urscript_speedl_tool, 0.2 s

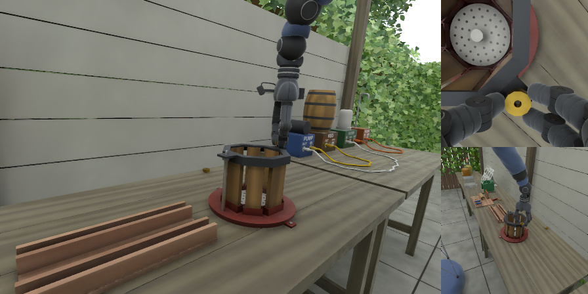R 189 110 690, 0 100 0, 14 0 99, 20, tips 0 -21 177, 15 23 178, -15 20 178. Base. Camera 297, 1 20 98, 100 -6 0

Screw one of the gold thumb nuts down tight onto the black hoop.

speedl(in_tool([0.002, 0.000, -0.002, 0.00, -0.01, 0.33]), a=5)
rq_move(250)
set_thumb([0.000, 0.048, -0.024])
set_index([0.000, -0.058, -0.014])
set_middle([0.000, -0.059, -0.019])
set_base([0.000, 0.000, 0.00])
